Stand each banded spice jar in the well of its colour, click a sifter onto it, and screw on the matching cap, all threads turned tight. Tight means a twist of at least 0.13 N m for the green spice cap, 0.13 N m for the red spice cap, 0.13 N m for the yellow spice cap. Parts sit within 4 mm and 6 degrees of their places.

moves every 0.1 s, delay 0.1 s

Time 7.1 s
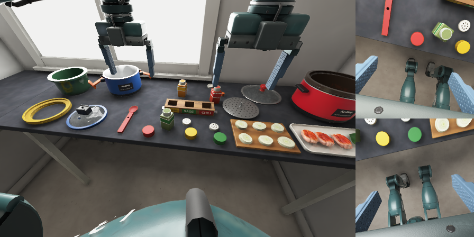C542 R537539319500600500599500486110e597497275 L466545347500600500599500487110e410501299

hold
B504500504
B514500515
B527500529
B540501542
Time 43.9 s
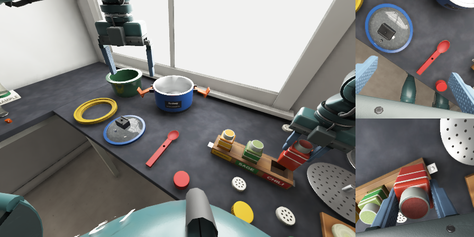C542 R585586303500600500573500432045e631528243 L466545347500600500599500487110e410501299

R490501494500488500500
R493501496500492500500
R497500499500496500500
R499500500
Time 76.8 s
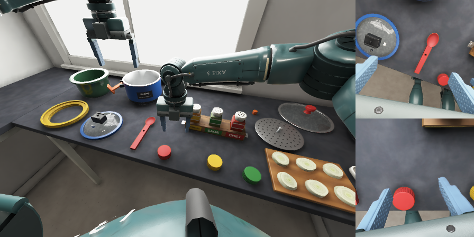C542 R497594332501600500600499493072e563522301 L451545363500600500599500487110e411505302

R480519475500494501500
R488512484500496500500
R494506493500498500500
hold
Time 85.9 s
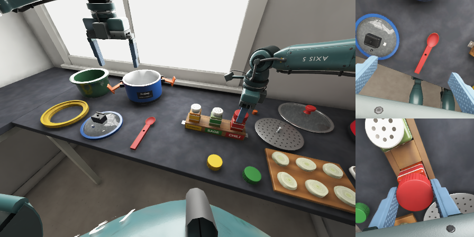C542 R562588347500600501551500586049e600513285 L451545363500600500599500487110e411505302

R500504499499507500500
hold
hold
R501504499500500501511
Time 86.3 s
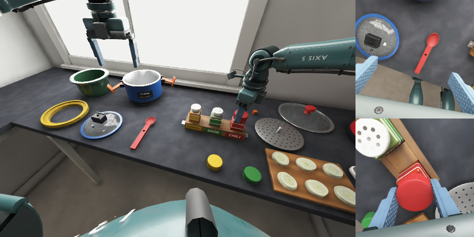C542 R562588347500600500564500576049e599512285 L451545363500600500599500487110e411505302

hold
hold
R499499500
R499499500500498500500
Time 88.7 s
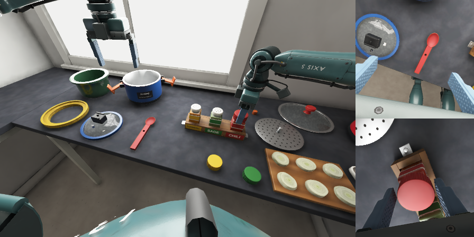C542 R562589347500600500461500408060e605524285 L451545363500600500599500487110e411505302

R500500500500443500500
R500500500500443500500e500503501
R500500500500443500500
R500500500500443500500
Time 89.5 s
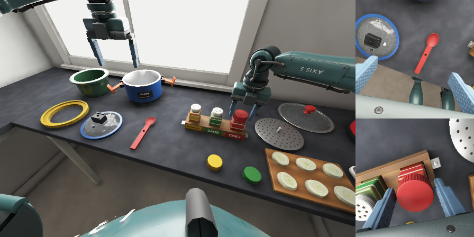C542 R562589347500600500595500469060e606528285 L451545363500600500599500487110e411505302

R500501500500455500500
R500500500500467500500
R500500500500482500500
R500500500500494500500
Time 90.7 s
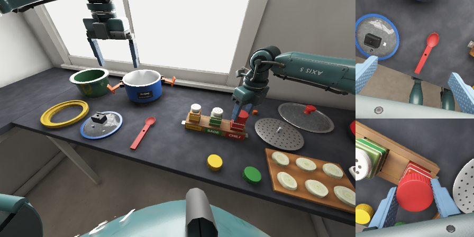C542 R562589347500600500592500539049e606530285 L451545363500600500599500487110e411505302

R500501500500537500500e499495500
R500501500500544500500
R500501500500547500500
R500501500500547500500
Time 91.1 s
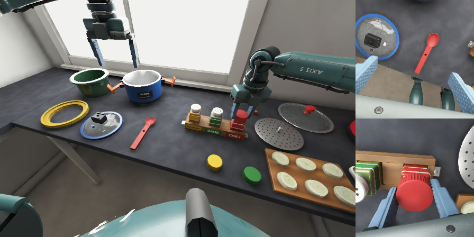C542 R562589347500600500600500491049e606529286 L451545363500600500599500487110e411505302

R500501500500548501500
R499501500500548501500
R499501500500548500500e499494499
R499502500500548500500
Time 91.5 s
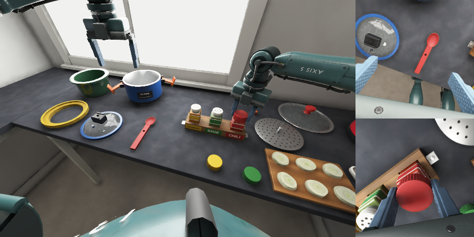C542 R562589346500600500570500429049e605528285 L451545363500600500599500487110e411505302

R499502500500548501500
R499502500500546501500
R499502501500540500500
R499502501500533500500
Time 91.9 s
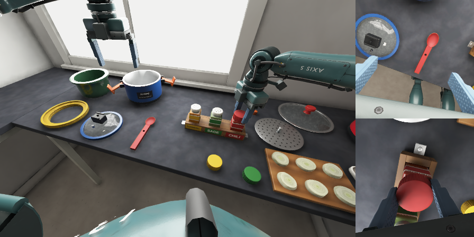C542 R562589346500600500508500400049e605526285 L451545363500600500599500487110e411505302

R499502501501530500500
R499502501501528501500
R501502501500520500500
hold
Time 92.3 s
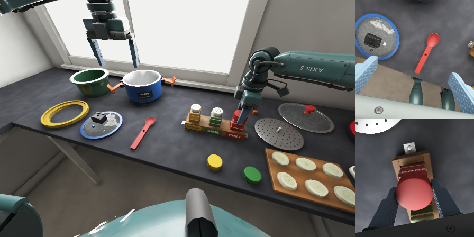C542 R562589347500600500467500405050e605526285 L451545363500600500599500487110e411505302

R501502500
hold
R501502500500503500515
hold
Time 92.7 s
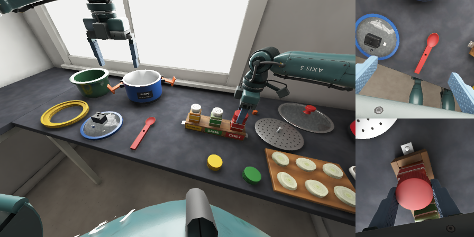C542 R562589347500600500462500408049e605526285 L451545363500600500599500487110e411505302

hold
hold
R500499500500501500500
hold
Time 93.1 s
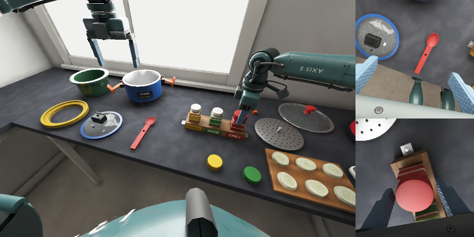C542 R562590347500600500460500409064e605526285 L451545363500600500599500487110e411505302

hold
hold
R500493500500498500500e499493499
R500485499500496500500
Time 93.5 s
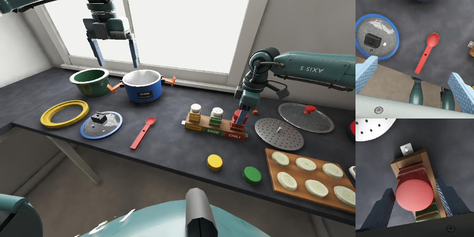C542 R562590346500600500459500409064e605526285 L451545363500600500599500487110e411505302

R500477494500492500500 L500500500
R500475486500488500500
R500483475500485500500
R499495465500484500508
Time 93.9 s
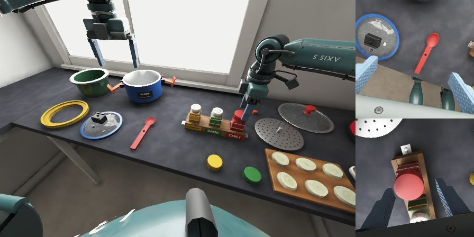C542 R562580343500600500472500404064e606521283 L451545363500600500599500487110e411505302

R498508458500482500500
R498517456500481500500
R498523457499480500500
R499525458499480500500e515508483
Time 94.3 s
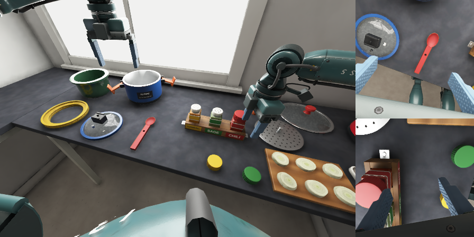C542 R561585325500600501499501400072e615523274 L451545363500600500599500487110e411505302

R499527459499480500500
R498527460500481500500
R498527462500482500500
R498524467500483500500
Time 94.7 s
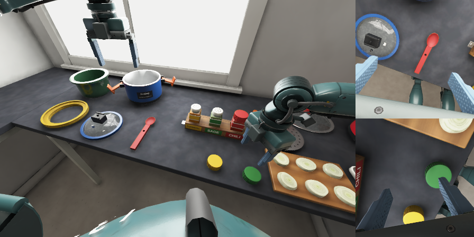C542 R560596308500600501528500404072e621527267 L451545363500600500599500487110e411505302

R499518475499487500500
R500512484499492500500
R500506492
R500502498500499500500
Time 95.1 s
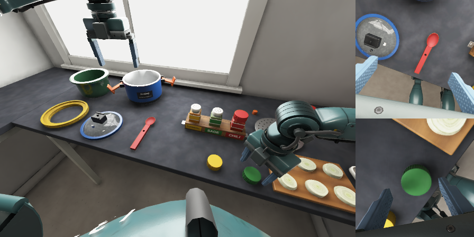C542 R560603298500600500543500410072e624531264 L451545363500600500599500487110e411505302

R500500500
hold
R500501500500500500491
R502507501
R503514502
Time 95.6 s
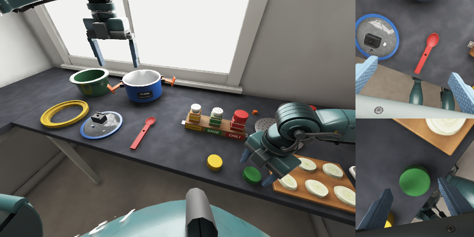C542 R560603298500600500544500410066e624531263 L451545363500600500599500487110e411505302

R503518502e500504502
R501517501
R500510500
R500504500
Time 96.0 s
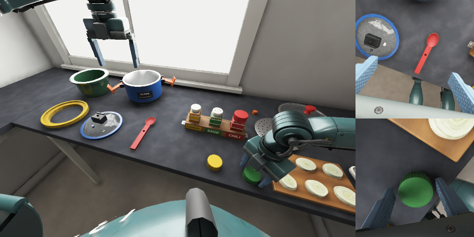C542 R561610298500600500544500410063e624533264 L451545363500600500599500487110e411505302

hold
R500500500500500500480
hold
hold
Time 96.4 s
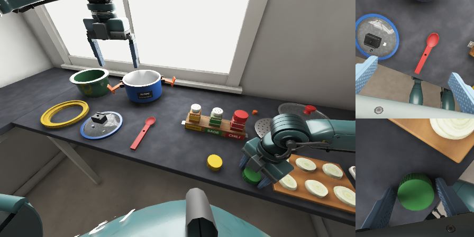C542 R561611298500600500544500410061e624534265 L451545363500600500599500487110e411505302

hold
hold
hold
R500492500500499500493
R499483502500496500504
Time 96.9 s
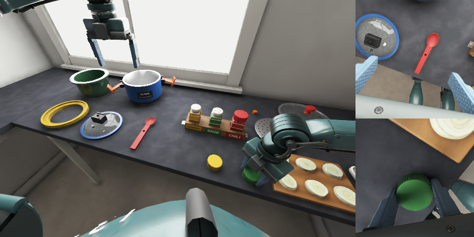C542 R561611298500600500544500410049e624534265 L451545363500600500599500487110e411505302

R496474511500491500500
R492469522500486500500
R488468531500482500500
R487470537500481500500
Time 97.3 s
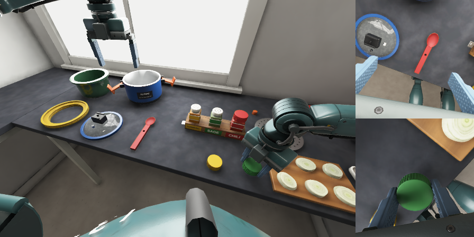C542 R559601303500600500554500416049e622530266 L451545363500600500599500487110e411505302

R485474542500481500500e477486526
R484477543500481500500e475487526
R484478544500480500500
R484480545500480500500
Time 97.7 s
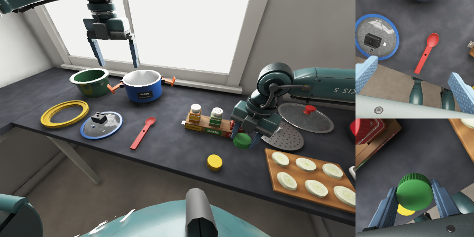C542 R553589320500600500576500435049e613524277 L451545363500600500599500487110e411505302

R484482545501481500500
R484483545501481500500
R485485543501482500500
R486488540500484500500
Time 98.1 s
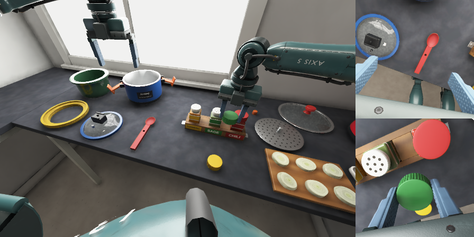C542 R546581339500600500591500459049e601523288 L451545363500600500599500487110e411505302

R490492531501487500500
R493496520501492500500
R497498509501496500500
hold
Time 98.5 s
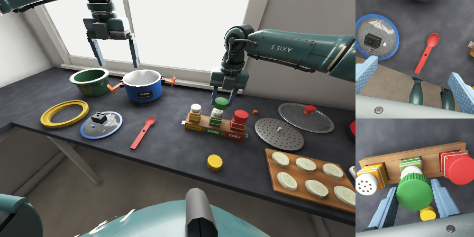C542 R542577352500600500597500477049e589523294 L451545363500600500599500487110e411505302

hold
hold
hold
R500507500
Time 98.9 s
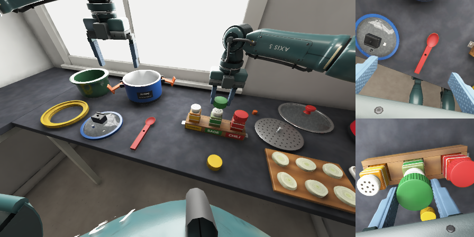C542 R541577353500600500598500478049e589523295 L451545363500600500599500487110e411505302

R500513499
R500515499
R500514500
R499513500
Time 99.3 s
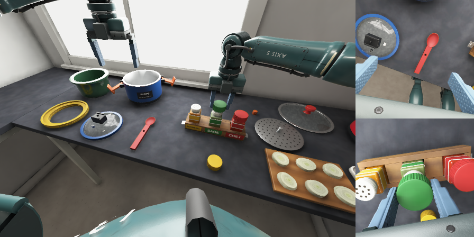C542 R541582353500600500597500478049e589525295 L451545363500600500599500487110e411505302

R500513500
R500512500e499502501
R500511500
hold
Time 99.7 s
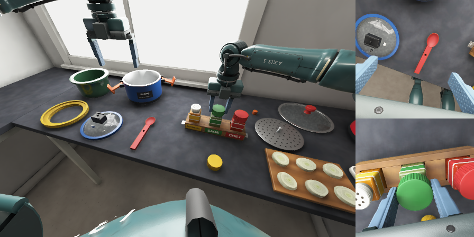C542 R541587353500600500597500478050e590527295 L451545363500600500599500487110e411505302

R500503500
hold
hold
R500503500500513500500
R500503500500527500500
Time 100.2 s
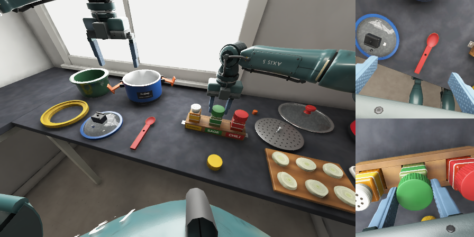C542 R541587353500600500597500476049e589527295 L451544363500600500599500487110e411505302

R500503500500540500500
R500503500500548500500
R500503500500552500500
R499503500500554500500e498494500
